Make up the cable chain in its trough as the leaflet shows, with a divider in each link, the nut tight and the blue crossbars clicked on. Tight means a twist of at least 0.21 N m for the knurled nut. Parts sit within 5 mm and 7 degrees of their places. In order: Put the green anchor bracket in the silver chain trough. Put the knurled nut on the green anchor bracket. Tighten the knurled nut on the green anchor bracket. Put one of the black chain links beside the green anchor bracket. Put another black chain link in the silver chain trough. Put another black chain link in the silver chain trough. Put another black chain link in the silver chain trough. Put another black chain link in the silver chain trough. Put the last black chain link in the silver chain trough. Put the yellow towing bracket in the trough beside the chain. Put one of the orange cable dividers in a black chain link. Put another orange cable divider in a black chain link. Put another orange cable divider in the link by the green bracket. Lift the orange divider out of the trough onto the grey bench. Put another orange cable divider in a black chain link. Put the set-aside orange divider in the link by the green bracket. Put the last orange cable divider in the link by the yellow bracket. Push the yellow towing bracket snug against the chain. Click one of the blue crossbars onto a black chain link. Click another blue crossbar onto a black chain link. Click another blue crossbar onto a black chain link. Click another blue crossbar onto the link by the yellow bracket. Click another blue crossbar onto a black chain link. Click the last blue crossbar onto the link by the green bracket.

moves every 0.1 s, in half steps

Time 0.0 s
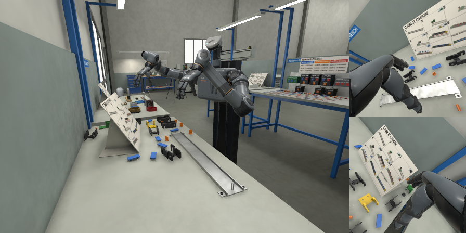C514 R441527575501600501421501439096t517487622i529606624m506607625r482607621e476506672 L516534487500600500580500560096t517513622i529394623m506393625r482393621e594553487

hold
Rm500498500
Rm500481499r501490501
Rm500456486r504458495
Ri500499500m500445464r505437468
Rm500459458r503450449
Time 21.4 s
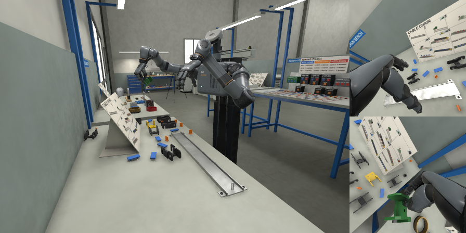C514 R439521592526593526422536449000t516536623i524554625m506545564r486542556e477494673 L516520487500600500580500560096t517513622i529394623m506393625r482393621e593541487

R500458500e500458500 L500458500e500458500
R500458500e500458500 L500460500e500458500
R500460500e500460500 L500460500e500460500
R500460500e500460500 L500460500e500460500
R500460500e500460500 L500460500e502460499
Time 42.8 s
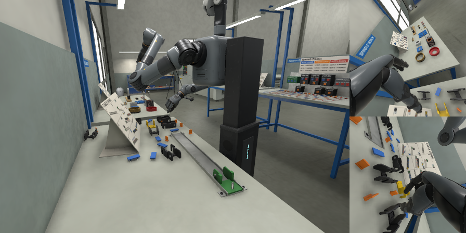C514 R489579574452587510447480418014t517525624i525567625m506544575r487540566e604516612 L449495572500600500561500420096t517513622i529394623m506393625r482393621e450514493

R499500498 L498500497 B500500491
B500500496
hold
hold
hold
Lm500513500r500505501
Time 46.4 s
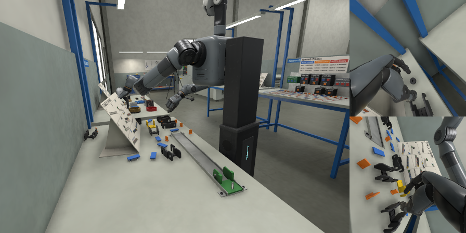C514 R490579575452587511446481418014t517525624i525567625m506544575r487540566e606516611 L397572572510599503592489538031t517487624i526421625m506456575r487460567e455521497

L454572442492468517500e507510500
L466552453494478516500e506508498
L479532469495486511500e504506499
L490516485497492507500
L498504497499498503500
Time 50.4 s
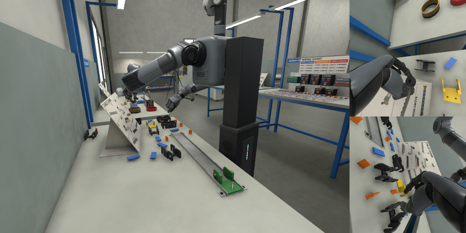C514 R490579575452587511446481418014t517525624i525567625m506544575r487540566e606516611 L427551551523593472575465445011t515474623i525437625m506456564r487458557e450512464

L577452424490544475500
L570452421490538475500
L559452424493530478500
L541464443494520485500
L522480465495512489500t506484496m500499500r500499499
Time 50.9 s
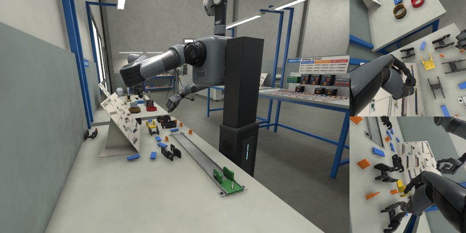C514 R490579575452587511446481418014t517525624i525567625m506544575r487540566e606516611 L442540533528587460551451430011t515474623i525437625m506456563r487458557e453504447

L509492484
hold
hold
hold
R501500497
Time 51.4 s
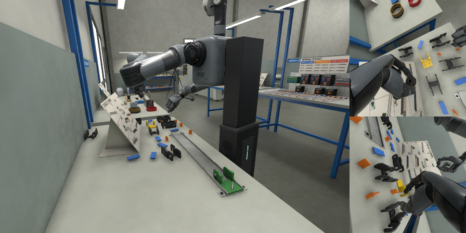C514 R490579575452587511446481418014t517525624i525567625m506544575r487540566e606516611 L443539531530586458548449429012t517474624i525437625m506455563r486457556e454504446

B500500503
B500500511
Lt503483496 B500500521
L498500497 B500500529
R498498497 B500500536
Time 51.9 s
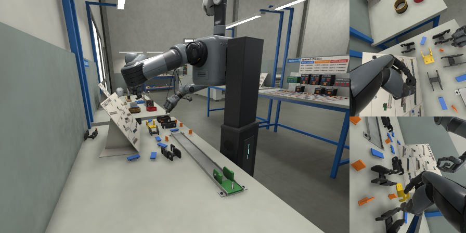C514 R485579569452587508451480415014t517525624i525567625m506544575r487540566e600516613 L441539522532586460553448433012t517474624i525437625m506455563r486457556e457504440

B500500543
L502500499 B500500550
R500500500 L502500499 B500500556
B500500561
B500500566
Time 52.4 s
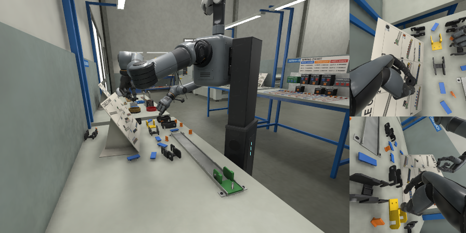C514 R472579550451587497470481407014t517525624i525567625m506544575r487540566e577516616 L439539495540586468566448445012t517474624i525437625m506455563r486457556e470504418

L501500497 B500500571
B500500575
B500500578
B500500580
B500500581
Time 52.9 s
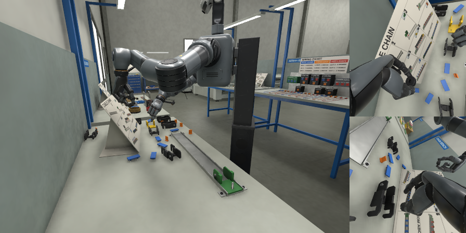C514 R462579523454587485495481402014t517525624i525567625m506544575r487540566e543516613 L444539461547586479578448464012t517474624i525437625m506455563r486457556e497504393

B500500582
R502500499 B500500583
B500500581
B500500579
B500500577
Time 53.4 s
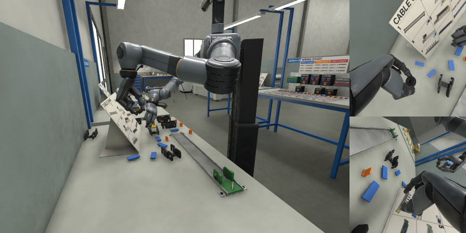C514 R460579485461587470528481406014t517525624i525567625m506544575r487540566e509516599 L464539421551586496585448492012t517474624i525437625m506455563r486457556e533504376

B500500573
B500500568
B500500563
B500500558
B500500552
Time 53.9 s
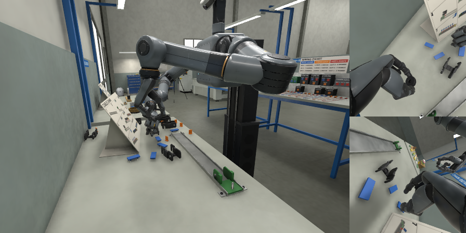C514 R466579460469587462549481415014t517525624i525567625m506544575r487540566e485516581 L484539399551586508585449512012t517474624i525437625m506455563r486457556e565504371

R498500501 B500500546
L498498501 B500500538
B500500530
R499500503 B500500522
L499500503 B500500515
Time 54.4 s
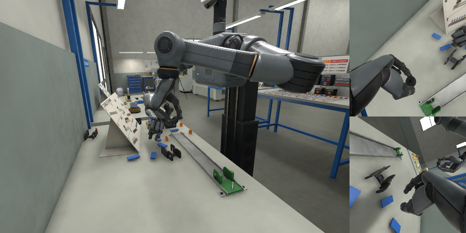C514 R472579446475587458560481423014t517525624i525567625m506544575r487540566e474516568 L499539388549586515582449524012t517474624i525437625m506455563r486457556e582504372

R499500503 L498500504 B500500508
hold
hold
L500498500500504500500
L503504501501512502500
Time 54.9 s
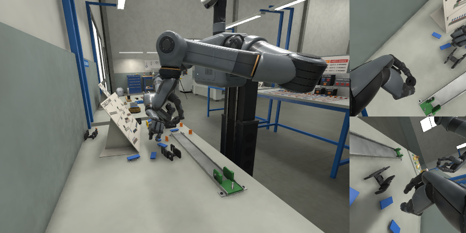C514 R472579445475587458561481423014t517525624i525567625m506544575r487540566e473516567 L500539387549586514583449522012t517474624i525437625m506455563r486457556e584504372

L513530501503536508500
L523556499506562513500
L532570498509578513500
L537572497511582512500
L540568495511582512500
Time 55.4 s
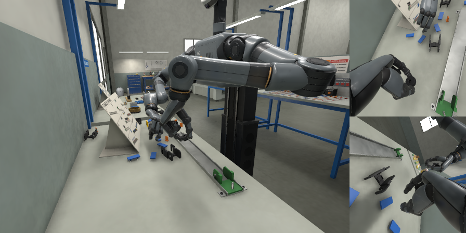C514 R472579446475587458561481423014t517525624i525567625m506544575r487540566e473516567 L507555386541591492583459463012t517474624i525437625m506455563r486457556e594507376

L542564494511582509500
R500500500 L546558493511582509500
L549552494513582508500
L552546491512584507500
L553540488511584505500
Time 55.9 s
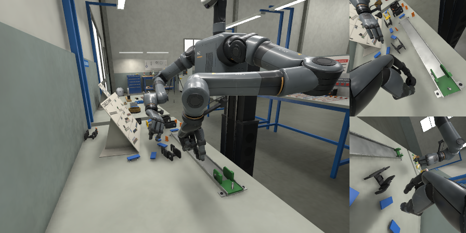C514 R472579445475587458561481423014t517525624i525567625m506544575r487540566e473516567 L520570384520595477533472410012t517474624i525437625m506455563r486457556e601507379

L554534490512584504500
L555528489514582503500
L557522488516582502500
L556516486517582500500
L556514486519582499500
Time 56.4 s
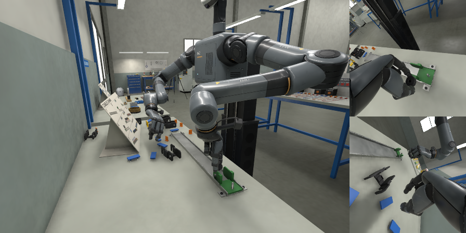C514 R472579445475587458561481423014t517525624i525567625m506544575r487540566e473516567 L534577380501599484458486410012t517474624i525437625m506455563r486457556e603502378

L557514488518582498500t503483496i499515495
L554520487518576495500
L547528490517568493500
L529534493511544495500
L512534497505520497500
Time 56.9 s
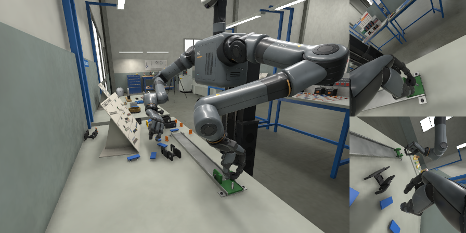C514 R472579445475587458561481423014t517525624i525567625m506544575r487540566e473516567 L546584378500600499416500446012t516474624i525436625m506455563r486457556e602499376

L504522499
hold
hold
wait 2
L498500501
L499500506501500497500
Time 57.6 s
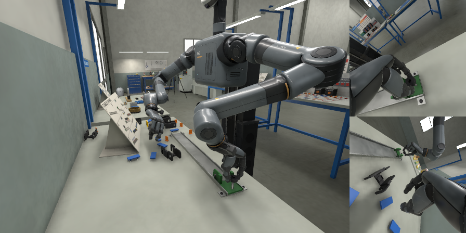C514 R472579445475587458561481423014t517525624i525567625m506544575r487540566e473516567 L546586378500600500415500448012t516474624i525436625m506455563r486457556e601501376

L500502510503502493500e487502495
L498506508e486498493
L498508501e491494494
L502510499e493498497
L502510499
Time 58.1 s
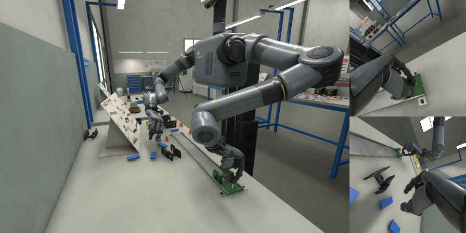C514 R472579445475587458561481423014t517525624i525567625m506544575r487540566e473516567 L546588380503600501414503448012t516474624i525436625m506455563r486457556e598500375

L500510500
L500512500
L500512500
L500510500
L500510500
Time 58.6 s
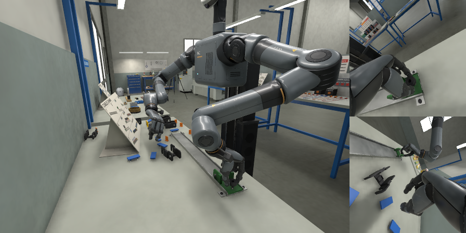C514 R472579445475587458561481423014t517525624i525567625m506544575r487540566e473516567 L546591380503600501414503448011t516474624i525436625m506455563r486457556e598502376

L500512500
L500510500
L498508501
L498506501
L500498500
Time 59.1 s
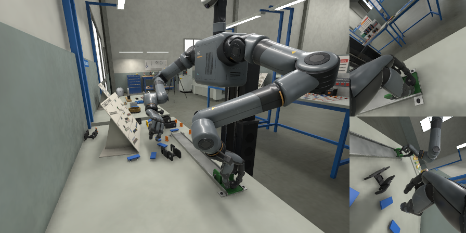C514 R472579446475587458561481423014t517525624i525567625m506544575r487540566e473516567 L546593379503600501414503448011t516473624i525436625m506455563r486457556e597504376

hold
hold
hold
hold
hold
L492500513493500512500t502491498i499510497
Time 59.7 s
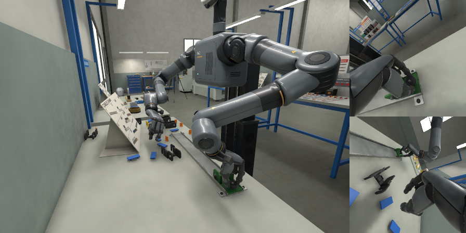C514 R472579445475587458561481423014t517525624i525567625m506544575r487540566e473516567 L546593379503600501414503448011t516473624i525436625m506455563r486457556e598504376

L484498523489500522500t501498500i500502500
L480496528493500519500t499501500i500500499
L476496521t498503500i500500499
L472500495t499505500i500497500
L476502468t500508500i501492501m500501505r500502504
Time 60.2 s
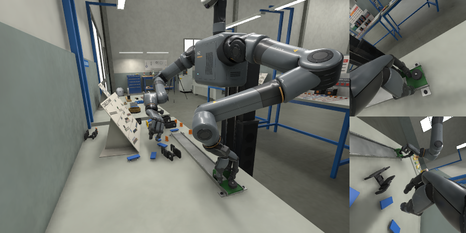C514 R472579446475587458561481423014t517525624i525567625m506544575r487540566e473516567 L541592383492600495415491448014t516475624i525434625m506455563r486457556e599503376

L500500447t500508500i501490500m500500506r500503506
L529500437i501493500m500500506r500502507
L550502452t500503500m500500506r500501506
R505500489 L539504497497502502500i499510499m500501505r500500504
L506502542i500506499r500500503
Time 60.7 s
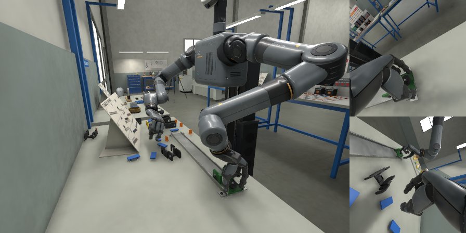C514 R473579445475587458561481423014t517525624i525567625m506544575r487540566e473516567 L547593376491600495415490448027t516483624i526423625m506456573r487460565e602498376

L467498561i500502500m500500502
L455498530
R498500504 L466498482
L500500447
L529502437
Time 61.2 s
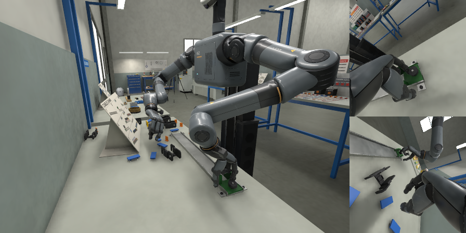C514 R472579446475587458561480423014t517525624i525567625m506544575r487540566e473516567 L540592380492600496415491448030t516483624i527417625m506456575r487460567e598502376

L544502458i499508500
L536502510i499512499
L501500548500502500500
L467498561i500501500
R498500504 L457498526i500499500
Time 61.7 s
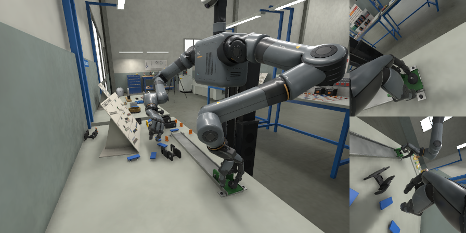C514 R472579445475587458561481423014t517525624i525567625m506544575r487540566e473516567 L543592383492600495415490448025t516483624i526427625m506456575r487460567e601500376

L471500479i500498500
L500502447i500499500
L528500438
L543500456i499508500
L534502508i499512500e526480506
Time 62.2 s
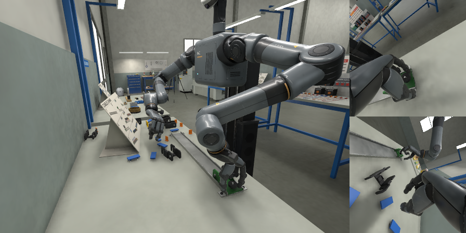C514 R472579446475587458561480423014t517525624i525567625m506544575r487540566e473516567 L544592375492600495415491448029t516483624i527419625m506456575r487460567e600498375

L503502547
L468500560i500501500
L459498528i500499500
L468498481i500498500
L498502448
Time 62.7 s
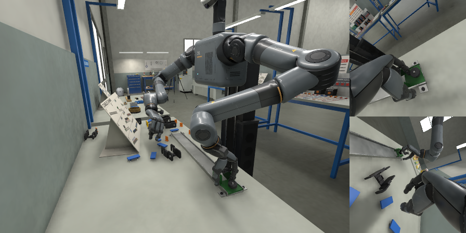C514 R472579446475587458561480423014t517525624i525567625m506544575r487540566e473516567 L539592381492600495415490448026t516483624i526424625m506456575r487460567e598503376

L529502439
L544500458i499508500
L536502507i499512499
L503502547
L467498561i500501500
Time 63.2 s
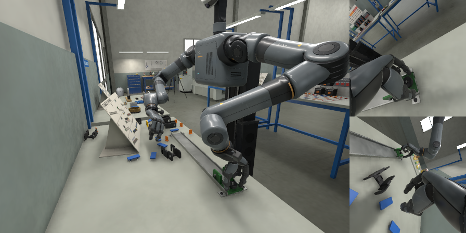C514 R472579445475587458561481423014t517525624i525567625m506544575r487540566e473516567 L546593379491600496415490448025t516483624i526427625m506456575r487460567e602498376

L457498526i500499500
L469500480i500498500
L500502447i500499500
L528500438
L542500459i499508500
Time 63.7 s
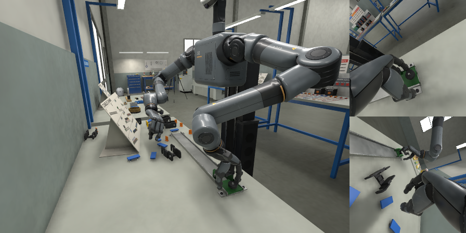C514 R472579446475587458561480423014t517525624i525567625m506544575r487540566e473516567 L542592376492600496415491448031t516483624i527415625m506456575r487460567e599500375

L534502508i499512500
L503502547
L468498560i500501500
L457498526i500499500
L469500480i500498500
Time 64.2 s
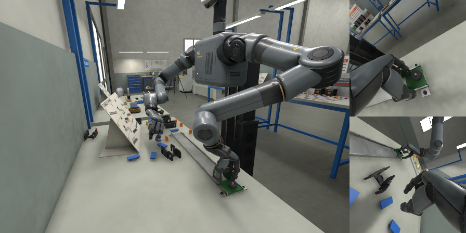C514 R472579446475587458561480423014t517525624i525567625m506544575r487540566e473516567 L541592383492600495415490448025t516483624i526426625m506456575r487460567e599501376

L500502447
L528500438
L542500459i499508499
L534502508i499512499e526482506
L503502547
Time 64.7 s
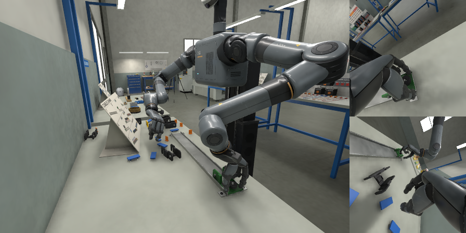C514 R472579445475587458561481423014t517525624i525567625m506544575r487540566e473516567 L547593376491600496415490448026t516483624i526425625m506456575r487460567e602497376

L467498561i500501500
L457498526i500499500
L469500480
L500502447
L529500439
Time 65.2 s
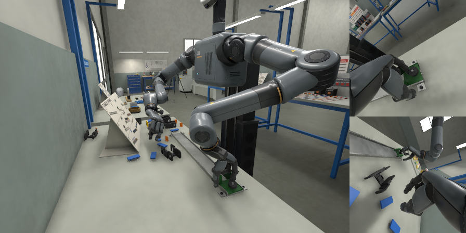C514 R472579446475587458561480423014t517525624i525567625m506544575r487540566e473516567 L540592380492600497415491448029t516483624i527418625m506456575r487460567e598502376

L544500458i499507500
L540502502i499512500
L525502515
L507498510i500501500
Li500498500
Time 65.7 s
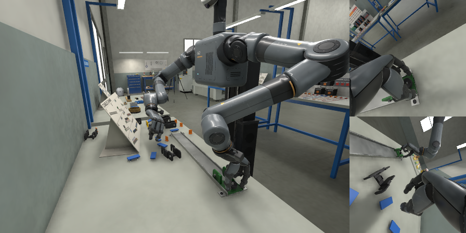C514 R472579445475587458561481423014t517525624i525567625m506544575r487540566e473516567 L548592377492600495415490448025t516483624i526427625m506456575r487460567e603496376

Li500498500
hold
hold
L502500499i500499500
L502502499
